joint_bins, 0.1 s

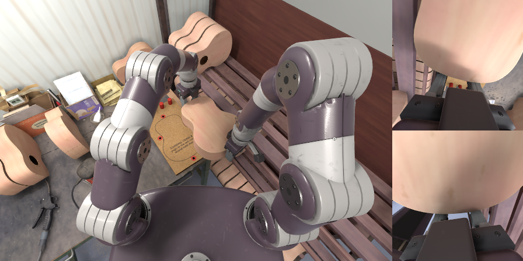R joints -11 9 29 128 2 14 -33, 306 -141 1002, 0 1 -100, 67 -74 -1, 50. L joints -17 49 11 68 0 52 -121, 554 43 1008, 1 0 -100, -67 74 0, 50. Torso joints 796. Base. Camera 12 1 1657, 52 1 -86, 2 -100 0

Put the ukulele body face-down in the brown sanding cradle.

129 128 128 127 128 128 127 135 128 129 128 127 128 129 128 135 128 129 126 126
